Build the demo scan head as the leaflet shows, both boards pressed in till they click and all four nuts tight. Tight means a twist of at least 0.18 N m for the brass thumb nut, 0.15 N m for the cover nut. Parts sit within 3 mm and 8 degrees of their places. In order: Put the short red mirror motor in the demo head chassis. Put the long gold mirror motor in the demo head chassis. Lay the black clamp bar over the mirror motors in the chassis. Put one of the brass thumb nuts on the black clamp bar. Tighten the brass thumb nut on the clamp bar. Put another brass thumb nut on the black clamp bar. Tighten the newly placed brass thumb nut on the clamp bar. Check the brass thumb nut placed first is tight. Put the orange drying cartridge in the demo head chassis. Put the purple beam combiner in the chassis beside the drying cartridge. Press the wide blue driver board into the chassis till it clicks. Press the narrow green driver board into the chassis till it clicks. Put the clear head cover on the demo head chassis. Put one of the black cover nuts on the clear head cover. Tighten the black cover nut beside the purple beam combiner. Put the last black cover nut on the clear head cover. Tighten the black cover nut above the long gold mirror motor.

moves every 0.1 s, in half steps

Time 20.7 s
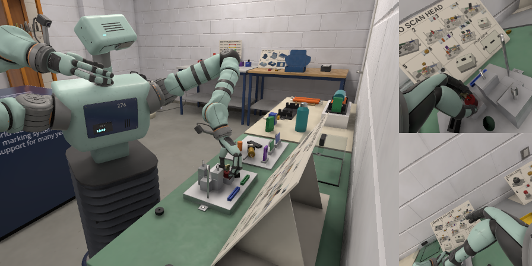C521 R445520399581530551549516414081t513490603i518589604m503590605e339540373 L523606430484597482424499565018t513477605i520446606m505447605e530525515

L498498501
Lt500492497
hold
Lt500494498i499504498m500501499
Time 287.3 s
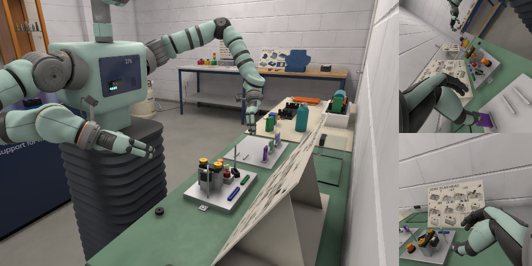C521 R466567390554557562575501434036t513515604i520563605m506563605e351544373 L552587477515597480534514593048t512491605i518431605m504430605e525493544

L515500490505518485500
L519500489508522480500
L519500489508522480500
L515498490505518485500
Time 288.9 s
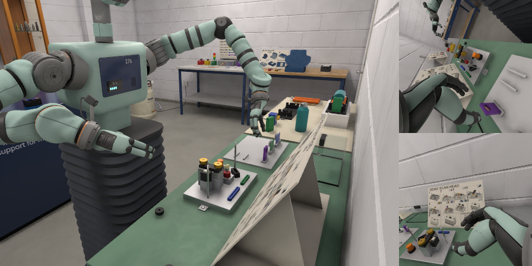C521 R466567390554557562575501434036t513515604i520563605m506563605e351544373 L558588474529594481554500584048t512491605i518431605m504430605e525493537

hold
hold
hold
hold
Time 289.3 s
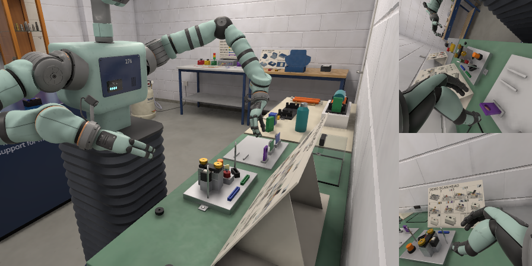C521 R466567390554557562575501434036t513515604i520563605m506563605e351544373 L558588474529594481554500584048t512491605i518431605m504430605e525493537

hold
hold
hold
hold
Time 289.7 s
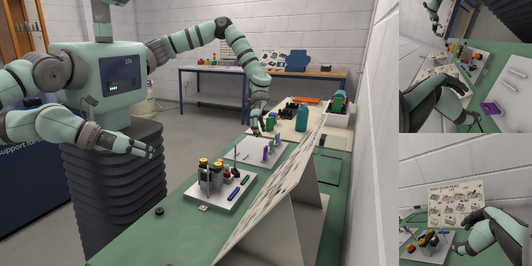C521 R466567390554557562575501434036t513515604i520563605m506563605e351544373 L558588474529594481554500584048t512491605i518431605m504430605e525493537

hold
hold
hold
hold
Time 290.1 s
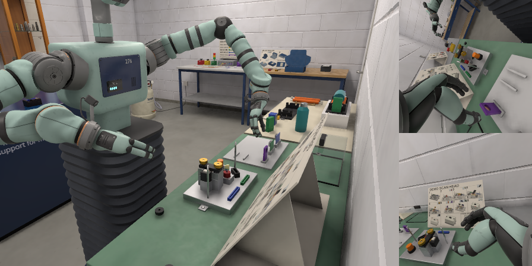C521 R466567390554557562575501434036t513515604i520563605m506563605e351544373 L558588474529594481554500584048t512491605i518431605m504430605e525493537

hold
hold
hold
hold
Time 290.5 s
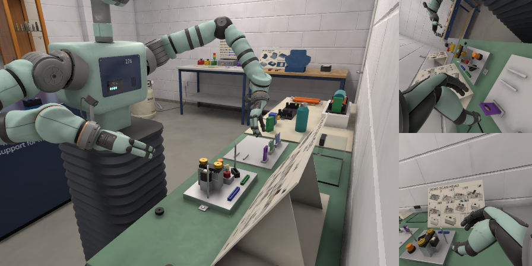C521 R466567390554557562575501434036t513515604i520563605m506563605e351544373 L558588474529594481554500584048t512491605i518431605m504430605e525493537

hold
hold
hold
hold
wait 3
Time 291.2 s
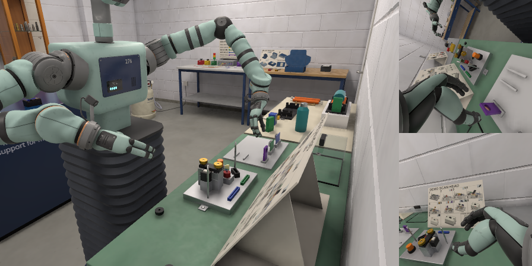C521 R466567390554557562575501434036t513515604i520563605m506563605e351544373 L558588474529594481554500584048t512491605i518431605m504430605e525493537

hold
L502508499t500497500i500503500m500503500
L506522498t500495500m500501500
L511534496500498500500t500498500i500502500m500502500
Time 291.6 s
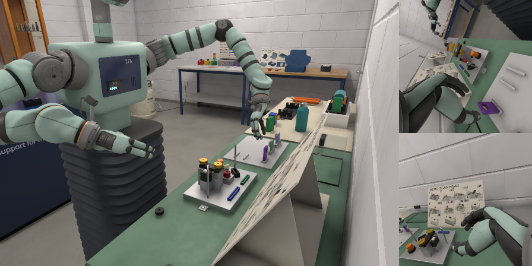C521 R466567390554557562575501434036t513515604i520563605m506563605e351544373 L559592473529594482554500584043t513488605i518433605m504432605e526496536

L512542493t500496500i500502500
L511540494500498500500t500501500i500501500
L509534497t500501500m500501500
L507528497
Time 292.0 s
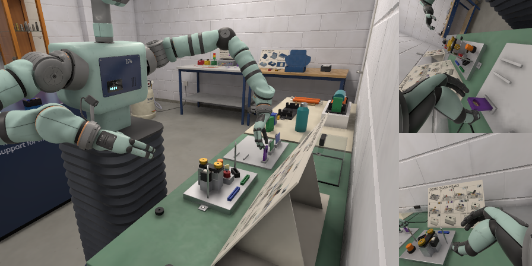C521 R466567390554557562575501434036t513515604i520563605m506563605e351544373 L562601472528594482553500585042t513488605i518434605m504433605e528504532

L506522498
L502510499
L500500500
hold
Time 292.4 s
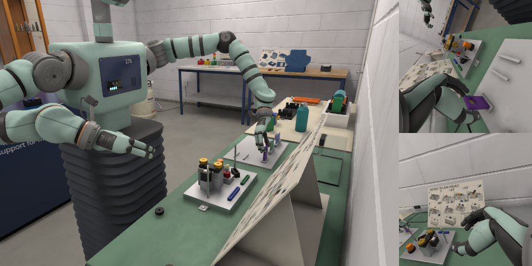C521 R466567390554557562575501434036t513515604i520563605m506563605e351544373 L563603471529594482553500585042t512488605i518434605m504433605e529507531

hold
hold
hold
hold
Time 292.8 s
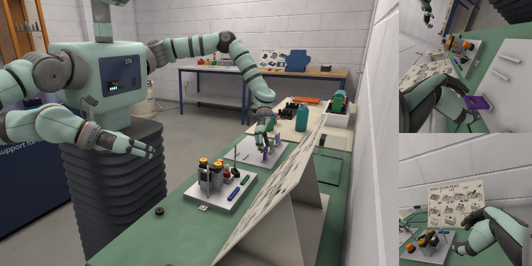C521 R466567390554557562575501434036t513515604i520563605m506563605e351544373 L563603471529594482553500585042t512488605i518434605m504433605e529507531

hold
Lt500497500i500503500m500503500
Lt500495500i500505500m500505500
Li500505500m500505500
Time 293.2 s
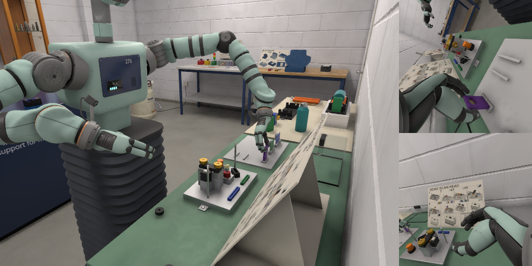C521 R466567390554557562575501434036t513515604i520563605m506563605e351544373 L563603471529594482553500585038t513486605i518436605m504436605e529507531

Lt500495500i500505500m500505500
Lt500496500i500505500m500505500
Lt500496500i500505500m500505500
Lt500495500i500505500m500505500
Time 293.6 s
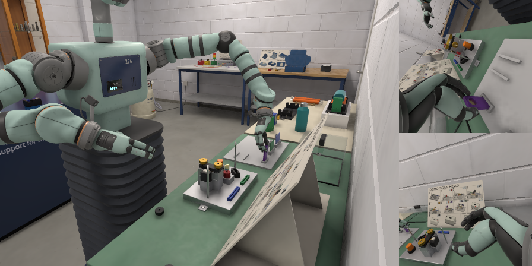C521 R466567390554557562575501434036t513515604i520563605m506563605e351544373 L563603471529594482553500585028t513482605i518442605m504441605e529507531

Lt500500499m500500499
Lt500496499i500502499m500501499
Lt501491498i500504499m500503499
L499494503t501492499
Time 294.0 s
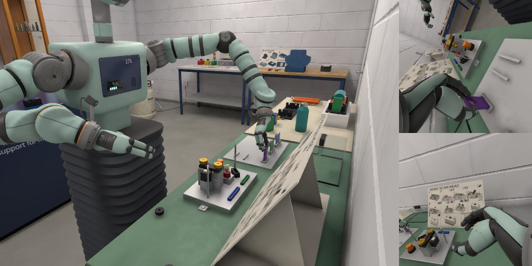C521 R466567390554557562575501434036t513515604i520563605m506563605e351544373 L563603471529594482553500585024t513480604i518446605m504441605e529507531

L498478501m500504499
L498462501t500493499i500503499m500506499
L495460498500498500500i500504499
L491468493500494500500m500506498
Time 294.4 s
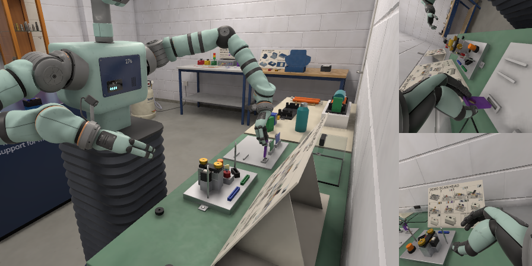C521 R466567390554557562575501434036t513515604i520563605m506563605e351544374 L562596471529594483552500585021t514478604i518449604m503441606e528502532

L485480482500488500500i500502500m500507498
L479488472500484500500
L479492472500486500500t499493499
L480492475498488501500t499492498i500502499m501507498
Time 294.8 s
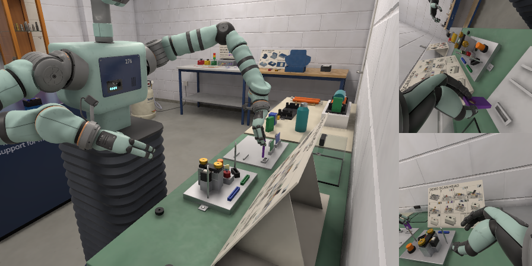C521 R466567390554557562575501434036t513515604i520563605m506563605e351544373 L558594465531594486543500590020t514478605i518450604m503441606e527499530

L481492477498488501500t499491498m501508498
L478492476500486500500
L478492474500484500500
L479492473500484500500
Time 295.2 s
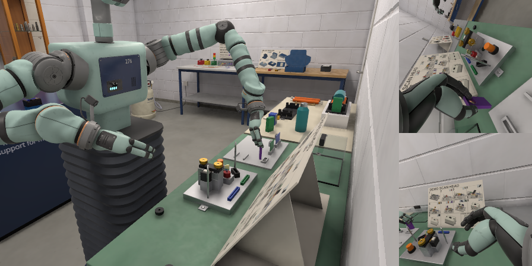C521 R466567390554557562575501434036t513515604i520563605m506563605e351544373 L554593459532594489532500595019t514478604i518452603m503441606e526497529

L479492472500484500500t498491498m500509497
L479492473500486500500
L480492475498486501500
L481492477497486499500i499501500
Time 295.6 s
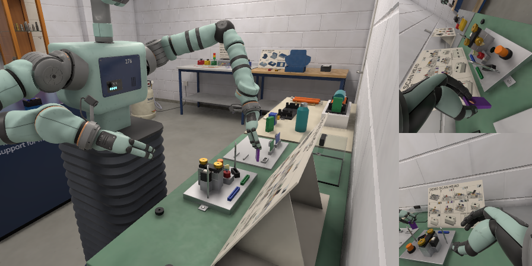C521 R466567390554557562575501434036t513515604i520563605m506563605e351544373 L550592453533594493521500598019t513478604i518452603m503441606e526497526

L482492479499488498500
L481492477500488500500t499490498
L480492475500486500500i500501500m501510497
L478492476500486500500
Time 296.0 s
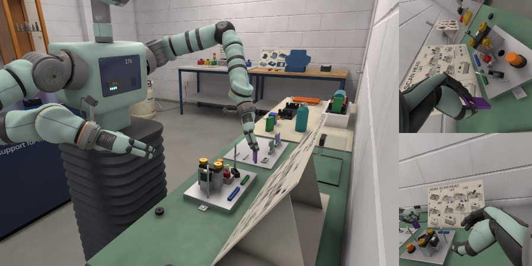C521 R466567390554557562575501434036t513515604i520563605m506563605e351544373 L546591447534594497511500599019t513478605i517452604m503441606e526498524

L476492475500486500500
L476492477498484501500
L477494479497484499500
L476494481499486498500
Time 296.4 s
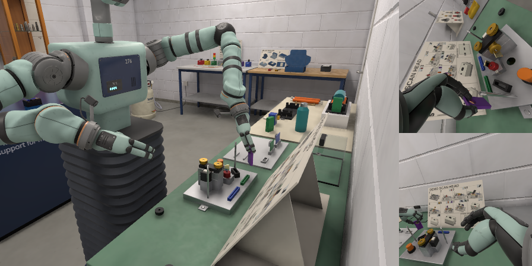C521 R466567390554557562575501434036t513515604i520563605m506563605e351544373 L541590442534594500499500600018t513478605i517453604m503441606e526500521

L477494483500488500500
L477494485500488500500
L474494488500488500500t498491497m501510496
L474496493500488500500
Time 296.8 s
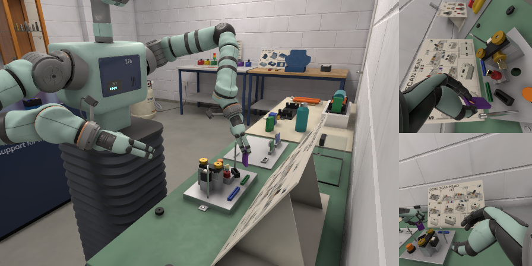C521 R466567390554557562575501434036t513515604i520563605m506563605e351544373 L536590438534594504490500599019t513478605i517453604m503441606e525501517

L473498497500488500500
L472498504500488500500
L476500511500488500500
L480504514500490500500
